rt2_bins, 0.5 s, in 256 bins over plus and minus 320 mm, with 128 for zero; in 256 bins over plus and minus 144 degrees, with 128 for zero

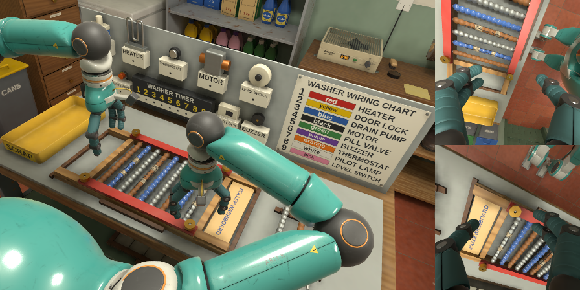R 356 -185 124, 1 -1 -100, -48 88 -2, 85, tips 0 -55 146, 12 48 147, -12 48 147. L 381 81 219, 2 -1 -100, -97 -23 -2, 85, tips 0 55 146, 12 -47 147, -12 -47 147. Base. Camera -75 -358 710, 73 25 -64, 41 -91 11

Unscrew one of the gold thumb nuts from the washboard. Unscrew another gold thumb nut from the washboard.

0 128 134 119 128 128 131 151 128 133 128 128 122 128 128 122 128 118 152 102 128 128 85 153 128 123 128 128 134 128 128 134 128 128 128 128
